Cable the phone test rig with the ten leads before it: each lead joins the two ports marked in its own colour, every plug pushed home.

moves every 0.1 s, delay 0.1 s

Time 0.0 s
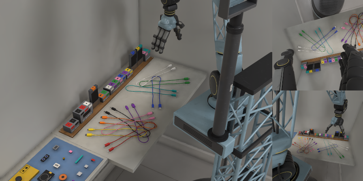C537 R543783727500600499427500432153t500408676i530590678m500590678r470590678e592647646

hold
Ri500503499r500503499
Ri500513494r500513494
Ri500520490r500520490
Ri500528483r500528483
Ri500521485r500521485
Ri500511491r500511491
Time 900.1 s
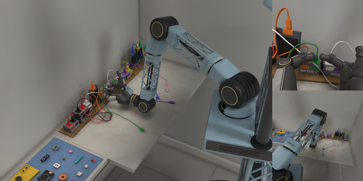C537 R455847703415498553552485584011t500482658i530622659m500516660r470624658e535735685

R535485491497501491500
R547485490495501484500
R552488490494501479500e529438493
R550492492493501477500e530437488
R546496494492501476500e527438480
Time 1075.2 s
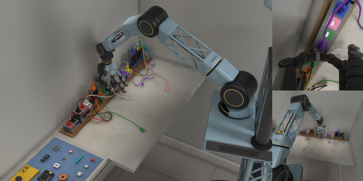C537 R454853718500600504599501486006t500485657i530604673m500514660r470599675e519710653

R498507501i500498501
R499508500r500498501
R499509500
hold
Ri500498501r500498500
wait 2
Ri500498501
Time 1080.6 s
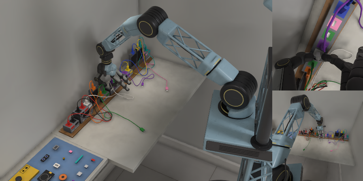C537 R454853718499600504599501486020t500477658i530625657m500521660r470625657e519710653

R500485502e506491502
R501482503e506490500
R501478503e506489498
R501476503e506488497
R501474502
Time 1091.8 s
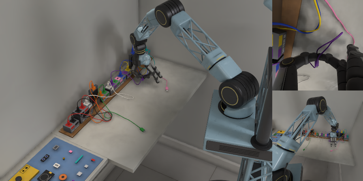C537 R508858746512599489597486480000t500488658i530600675m500507661r470594677e540711678

Rt500507496i500505497m500489493r500509496
Ri500500499m500488493
hold
Rt500508495i500498501m500487492
Rt500509495i500499501m500486491r500499500
hold
Rt500510494i500497502m500485490r500498501
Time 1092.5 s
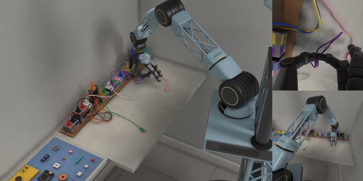C537 R508858746512599488597486480000t500488658i530601673m500507661r470601673e540710678

Ri500496502m500484490r500497501
hold
R500498499t500511493i500497501m500483488r500496502
R502490497502499502500i500496502r500497502
R503482495505497505500
R503478493510492511500t500512492i500497501m500481487r500498501
R501481492515488516500t500511493m500482488
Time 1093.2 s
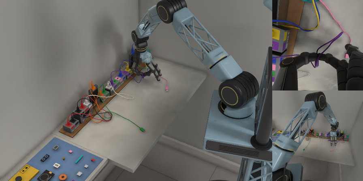C537 R509852745504600496599495484000t500488658i530596676m500507661r470596676e544700675

R500485493517487517500t500513492m500479486
R499488494517487515500t500514491i500501500m500479485r500501500
R498491495518488514500i500503499m500478484r500502499
R498492495518489514500t500515490i500504498m500477483r500504498
R499493495518490513500i500505498m500476483r500505498
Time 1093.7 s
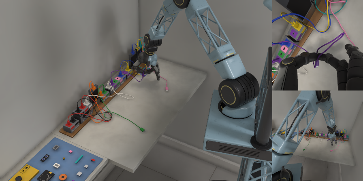C537 R507846742475594525597523510000t500488658i530597675m500507661r470597675e564684674

R498494497518490512500i500505498m500476482r500505498
R496495497520489512500t500516490i500504498m500475482r500503498e540505522
R496495496521489512500t500516489m500474481
R495496495522490513500
R495496497523491512500t500517488i500499500m500473479
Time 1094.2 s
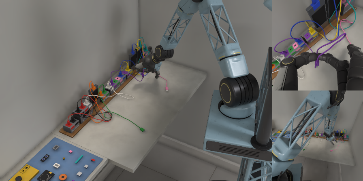C537 R505842741451572548586533538000t500488659i530602673m500507661r470602673e581686684

R495498497524491512500e513531529
R493498497526492511500t500518487m500472478r500499501e518542536
R495499499527493511500e513549536
R494499500528494511500t500519487i500499501m500471477r500498501
R491499499529495511500
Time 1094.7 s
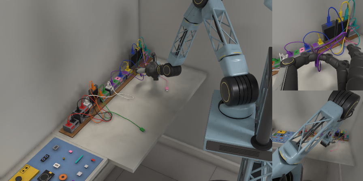C537 R502839740433535565574524563000t500488659i530601673m500507661r470601673e586704699

R489500501529497511500t500520486i500498501m500469476r500498501
R487501504529498511500
R486502506524499509500t500520485i500497501m500468474r500498501
R486502507515500506500t500521484m500467473r500498501
R490502507507500503500
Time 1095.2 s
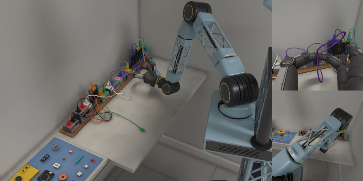C537 R495838742428496569569504572000t500488659i530597675m500507662r470598675e576729706

Rt500522483i500498501m500466471r500498501
hold
Rt500520486i500496502m500469476r500496502
R499500500t500517488i500492503m500474480r500492503
Rt500514491i500492503m500478485r500492503
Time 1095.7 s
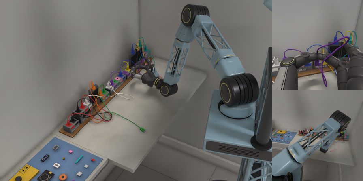C537 R494838743428493569569504572000t500488659i530593677m500507662r470594677e575731707

Rt500512492i500497502m500481487r500496502
Ri500502500r500501500
Ri500504499r500503499
hold
Ri500502499r500503499
R497500503500501500500t500510493m500484489
R492501508500502501500t500509494i500501499m500486491
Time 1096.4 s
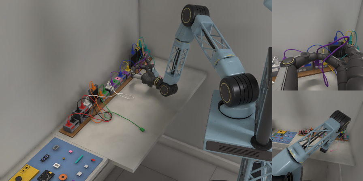C537 R494838744428494569569504572000t500488659i530593677m500507662r470594677e575731707

R487502513500502501500t500508495m500487492
R484503516500502501500m500488493
R483503517500503501500
R482505517500503501500i500501500m500487492
R483506517500503501500t500509494m500486491r500500499
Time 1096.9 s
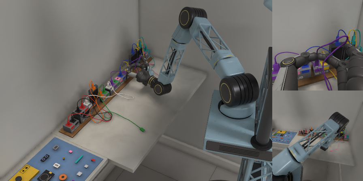C537 R486840752431492572572505569000t500488659i530594676m500507662r470594677e572736707

R485506515m500485490
R488504512t500510494m500484490
R491503509t500511493m500483489r500501500
R494501506t500508495i500499500m500487492
Rt500506496m500491494r500499501
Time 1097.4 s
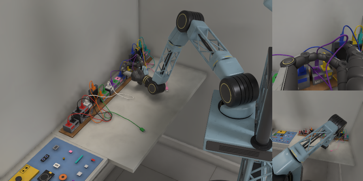C537 R480843758433491573573505568000t500488659i530594677m500507662r470595676e569740707

Rr500499500
hold
Ri500501500
hold
R500500500
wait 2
R500503500
R499505500500499500500
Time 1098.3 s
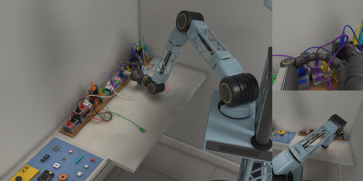C537 R480843758433491573573505568000t500488659i530595677m500507662r470594676e569740707

R499507500501498500500
R499506500
R499506500500499500500
R499504500
R500502500500499500500m500490494r500501500
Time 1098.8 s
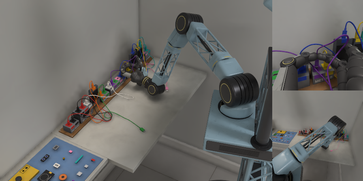C537 R479846758431491572572505570000t500488659i530595677m500507662r470594676e569743707

Rt500507496m500489494
Rt500508495m500488492
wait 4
R499501501t500512493i500503498m500482488r500502499
R499501502t500516489m500475481
R498502502t500517488i500501499m500474480r500501500
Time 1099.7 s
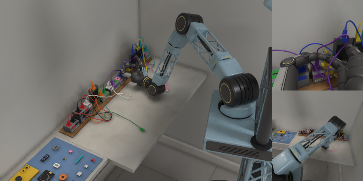C537 R479846758431491571571505570000t500488659i530596676m500507662r470596675e568743707

R498502502r500499501
Ri500498501
Rt500519486m500471477r500497501
Rt500521485m500468474
Rt500523483m500466471r500497501
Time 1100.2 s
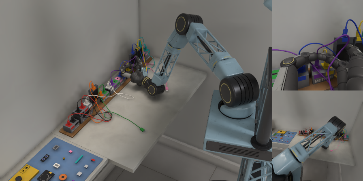C537 R478847759431491572572505570000t500488659i530595676m500507662r470598675e568744707

hold
Rm500465470
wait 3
R500502500
hold
hold
